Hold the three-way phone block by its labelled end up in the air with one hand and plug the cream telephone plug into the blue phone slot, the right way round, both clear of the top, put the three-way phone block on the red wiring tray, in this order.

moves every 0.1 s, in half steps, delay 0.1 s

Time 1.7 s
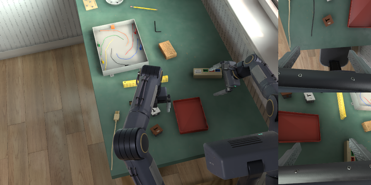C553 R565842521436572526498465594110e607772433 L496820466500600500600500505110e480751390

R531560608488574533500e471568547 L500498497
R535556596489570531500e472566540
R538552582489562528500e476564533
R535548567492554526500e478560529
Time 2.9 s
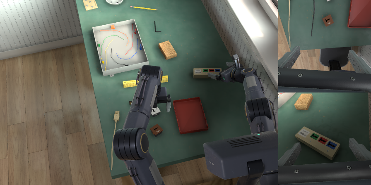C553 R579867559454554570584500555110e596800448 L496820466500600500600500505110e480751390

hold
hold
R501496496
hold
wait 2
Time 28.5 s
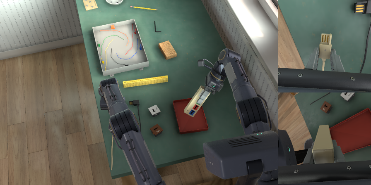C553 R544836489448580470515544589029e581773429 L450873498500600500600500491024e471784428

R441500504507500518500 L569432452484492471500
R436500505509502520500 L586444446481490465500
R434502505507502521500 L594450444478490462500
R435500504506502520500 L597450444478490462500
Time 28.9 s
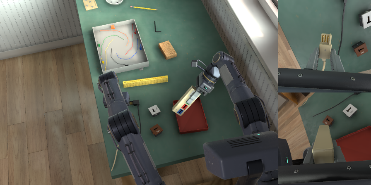C553 R532836490439574473510541591029e580774430 L463859489519598490598481497024e470776422

R441500504507502518500 L597452444478490462500
R446498504506500517500e483516506 L597450444478490462500
R458500503504500515500 L594450446478490462500
R465500502504500513500 L594450449478490462500
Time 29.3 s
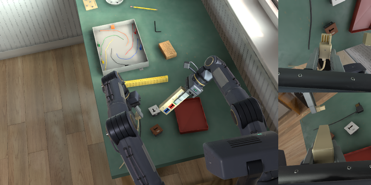C553 R519837491429567477505538592029e577776431 L482849478544587479590457509024e470771417

R477498500503502508500 L589460463483492466500
R487498499501502504500 L575474481486494475500
R496498499 L554490499493496485500
L531502511497498494500
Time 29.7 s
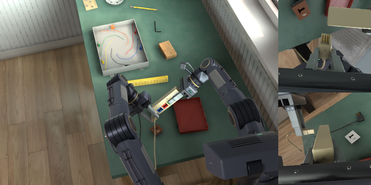C553 R513837492425562478504537593029e576778431 L499841470564571471577439520024e469769414

L514502511
hold
hold
hold
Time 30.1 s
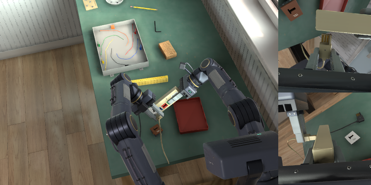C553 R513837492425562479504536593029e576778431 L503841472566569471575438522024e470770416

R501498499
hold
hold
hold
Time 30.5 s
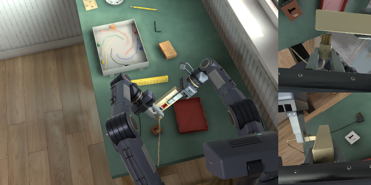C553 R513837492425562479504536593029e576778431 L503841472566569471575438522024e470770416

hold
hold
hold
hold
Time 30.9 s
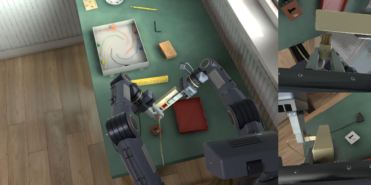C553 R513837492425562479504536593029e576778431 L503841472566569471575438522024e470770416

hold
hold
L501500499
L501500501499502499500
L502502507497504497500
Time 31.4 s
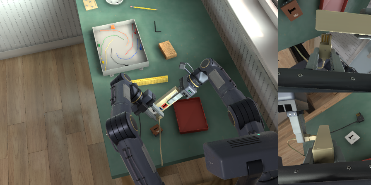C553 R513837492425562479504536593029e576778431 L503841472566569471575438522024e470771416

L502502507
L503502506499502501500
L503500503
L503500503500500500500
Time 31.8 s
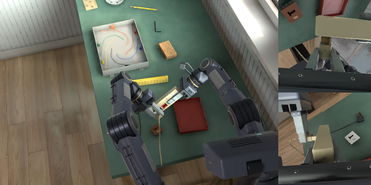C553 R513837492425562479504536593029e576778431 L503842474566568468575438521024e470773419

L501500504
L501500504
L503502506
L502502507
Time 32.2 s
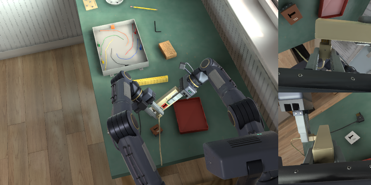C553 R513837492425563479504536593029e576778431 L503842475566568468575437521024e471774420

L501502504
L501500501
hold
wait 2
L501502504501500501500
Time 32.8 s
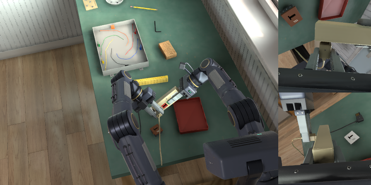C553 R513837492425563479504536593029e576778431 L503843476566568468575437521024e471775421

L503504508503500500500
L502506513
L502506516503500500500
L502506516
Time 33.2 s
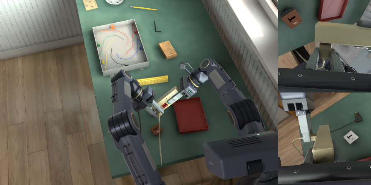C553 R513837492425563480505535593029e576777431 L503843478566568469575437520024e471776422

L502506516504500501500
L500508514506500500500
L500508514506500500500
L499506513
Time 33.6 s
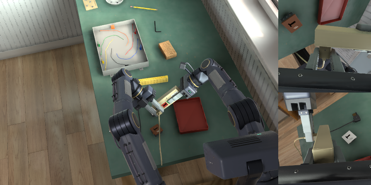C553 R514837493425564483507534594029e575777430 L504844480566568468575436518024e471779425

L500504511503498503500
L500504508
hold
hold
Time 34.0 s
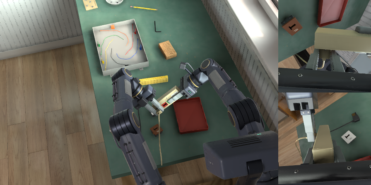C553 R514838494425564483508534594029e575777430 L504845482566568469575436517024e471780426

L499500501500496503500
L500498497497496503500
L501494490497494503500
L501494487494494503500
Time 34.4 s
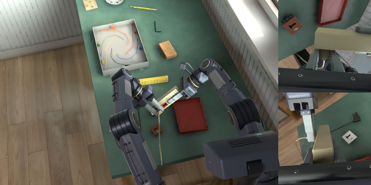C553 R513837493425564482507535594029e575777430 L503845481566568468575436518024e471779425

R501494490497494503500 L501492484
L503494486496498501500
L501494487
L501494490497500500500
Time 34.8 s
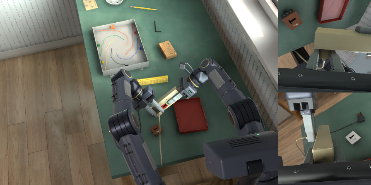C553 R513837491425562478503537593029e576778431 L503844479566568469575438522024e471777423

hold
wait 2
L501500499500502500500
L503502503501504499521
L503502503
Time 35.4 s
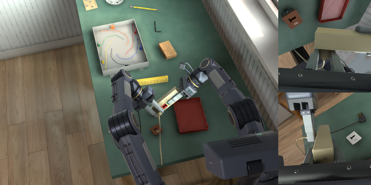C553 R513837491425562477502537593029e576778431 L503843478566568469575438523024e471777423

R503498500
hold
hold
L501498499
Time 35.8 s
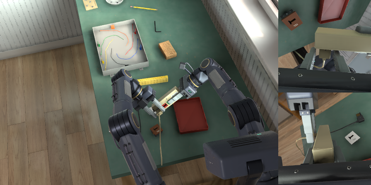C553 R513837492425562478503536593029e576778431 L503844479566568468575437521045e471778424

hold
L497494500
L490488502501500501500
L479476507
L470464513501498501530
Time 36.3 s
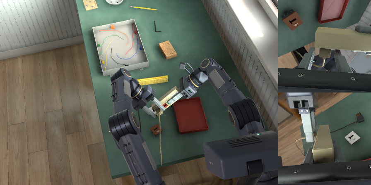C553 R513837492425562478503536593029e576778431 L502843480566568468575437521045e471778424

R503498500497506503500 L466454520500494503500
R504500501494512509500 L469448526503488506500
R507504504492522514500 L490456527507480510500
R509506508488532519500 L514468522509470514500
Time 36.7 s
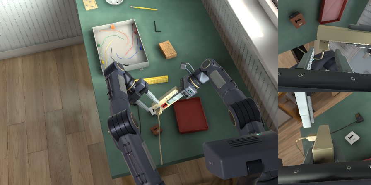C553 R513837492423560480506538592029e577777431 L495834484566570472575439524054e470779424

R510504513483540523500 L531480519509466517500
R513506515483544526500 L536484518512464517500
R513508515482544527500 L538490518512466517500
R514508514482544527500e524490498 L537492516512466517500
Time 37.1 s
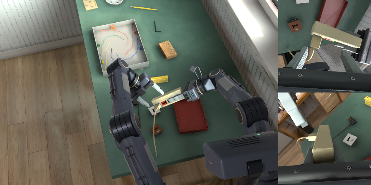C553 R515839495411546498523550583029e583773430 L500830489562578492575445538075e474769417

R514508517482544527500 L540494519510464518500
R516506515483544526500 L540494516510464515500
R517510517482544524500 L543498516510466515500
R517508517482544524500 L543500516510466515500
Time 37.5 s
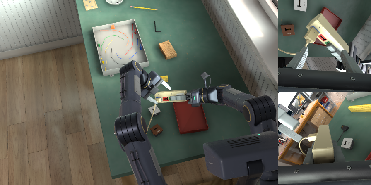C553 R518841499407529522536566566029e588771430 L508829493551585513569451552075e479761409

R517510517482546527500 L546504519510464518500
R519510515482546527500e499504504 L544510521510464518500
R519512515482542524500e489506503 L543524522509472514500
R517508514485536521500 L536538524507478510500
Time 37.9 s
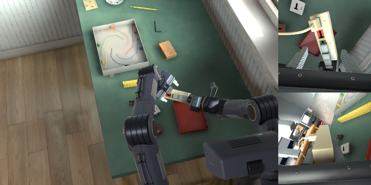C553 R521843502415517549541581543029e591771430 L517830497535589530560454566075e488756405

R513506510490528516500 L530550524504488507500
R509502506494518511500 L523552522
R504500501497508506500 L516548518
L514544517
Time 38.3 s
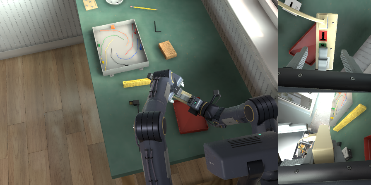C553 R524845505425512565538588528029e589772430 L524840503527589536556455570075e495758410

L511532511
L507520507500498500460
L503506503501498499460
L501502499501500499460
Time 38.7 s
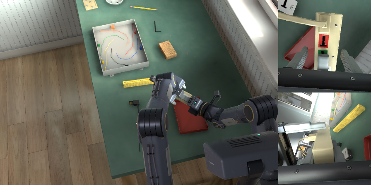C553 R524845505425512565538589527029e589772430 L526847506527589536555455570075e497761414

L500498497
L500498497500500500460
L501498499500500500460
L501500496499500501490
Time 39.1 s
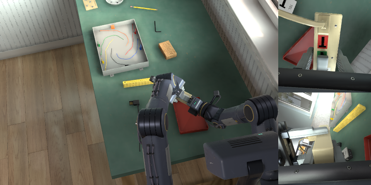C553 R524845505425512565538589527029e589772430 L526847506527589536555454570048e496761415

L500500497499500501490
L499500496500500500490
hold
hold
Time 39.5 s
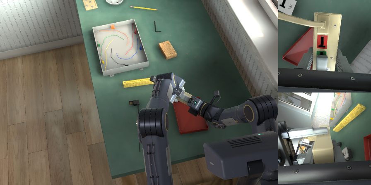C553 R524846505425512565537589527029e589772431 L526847506527589536555455570047e497761415

hold
hold
hold
hold
